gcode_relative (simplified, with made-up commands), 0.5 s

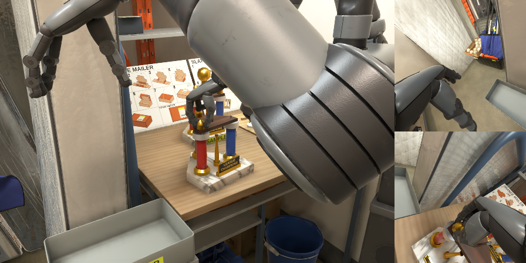R 413 40 195, 0 0 -100, 96 27 1, 16, tips 16 29 123, 25 62 125, 6 60 124, -13 42 57. L 293 439 409, 0 -1 -100, -64 -77 1, 96, tips 17 13 122, 29 -106 123, 6 -107 125, -18 -107 121. Base. Camera -139 667 509, 62 -69 -38, -75 -66 -3

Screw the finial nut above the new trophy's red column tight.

T1 G91 G1 X0.4 Y-0.1 Z-0.9 A-0.2 B0.0 C-30.1 S1.0
